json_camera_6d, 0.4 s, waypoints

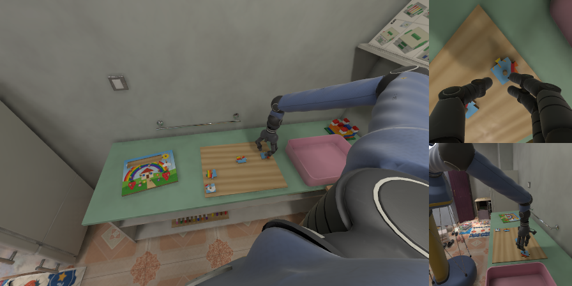R 334 52 1110, -1 70 72, 79 45 -43, 32, tips 0 -28 177, 15 27 178, -15 26 178. Base. Head -31 45. Camera 897, 0 -70 -71
{"arm": {"position": [0.334, 0.052, 1.110], "rotation": [0.619, -0.559, 0.552, 0.785, 0.448, -0.428], "gripper": 0.032, "thumb": [0.000, -0.028, 0.177], "index": [0.015, 0.027, 0.178], "middle": [-0.015, 0.026, 0.178]}, "base": [0.000, 0.000, 0.000], "head": [-0.537, 0.786]}

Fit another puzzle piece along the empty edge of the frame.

{"arm": {"position": [0.344, 0.059, 1.118], "rotation": [0.597, -0.577, 0.557, 0.802, 0.431, -0.413], "gripper": 0.032, "thumb": [0.000, -0.028, 0.177], "index": [0.015, 0.026, 0.177], "middle": [-0.015, 0.027, 0.178]}, "base": [0.000, 0.000, -0.001], "head": [-0.536, 0.786]}
